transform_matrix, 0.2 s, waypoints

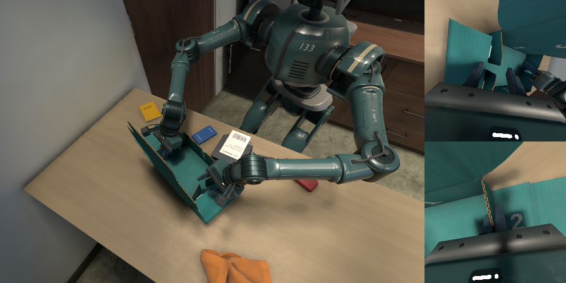R 641 -94 18, 40 1 -92, 3 -100 0, 3. L 606 131 81, 34 -50 -79, 4 -84 55, 50. Base. Camera 779 379 734, -37 -46 -81, -77 64 -1
right matrix: 0.917 0.030 0.397 0.641 0.028 -1.000 0.011 -0.094 0.397 0.001 -0.918 0.018; gripper: 0.003
left matrix: 0.938 0.039 0.345 0.606 0.220 -0.836 -0.502 0.131 0.269 0.547 -0.793 0.081; gripper: 0.050
base: 0.000 0.000 0.000

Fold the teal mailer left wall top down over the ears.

right matrix: 0.918 0.037 0.396 0.639 0.031 -0.999 0.022 -0.089 0.396 -0.008 -0.918 -0.006; gripper: 0.000
left matrix: 0.928 0.056 0.368 0.609 0.177 -0.936 -0.305 0.128 0.327 0.348 -0.879 0.071; gripper: 0.046
